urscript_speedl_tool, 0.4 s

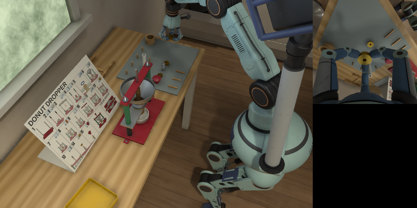R 78 971 1263, -1 100 -1, -18 -1 -98, 26, tips 0 -22 131, 18 11 132, -17 11 132. Base. Camera 1120, 0 77 64, 100 0 0

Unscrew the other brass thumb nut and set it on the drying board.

speedl(in_tool([0.003, -0.009, 0.231, 0.00, 0.01, 0.44]), a=5)
rq_move(235)
set_thumb([0.000, 0.000, 0.000])
set_index([0.000, 0.000, 0.000])
set_middle([0.000, 0.000, 0.000])
set_base([0.000, 0.000, 0.000])
